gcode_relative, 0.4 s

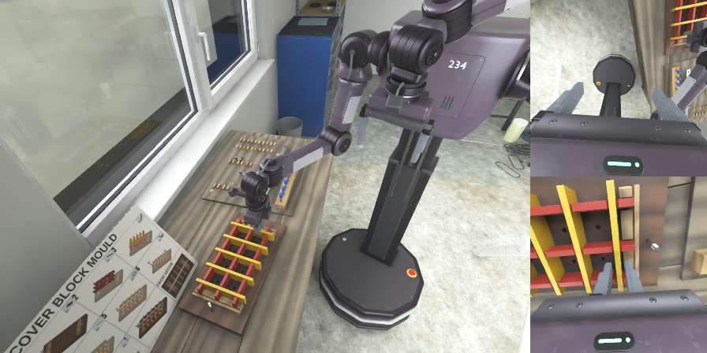R 481 -336 75, 0 0 -100, -97 -26 0, 20. L 375 -24 479, 0 0 -100, 0 -100 0, 110. Base. Camera 929 76 854, -58 -47 -66, -60 80 -5

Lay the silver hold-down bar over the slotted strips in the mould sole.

T1 G91 G1 X-4.8 Y-9.7 Z14.2 A-0.9 B0.7 C-2.0 S33.8
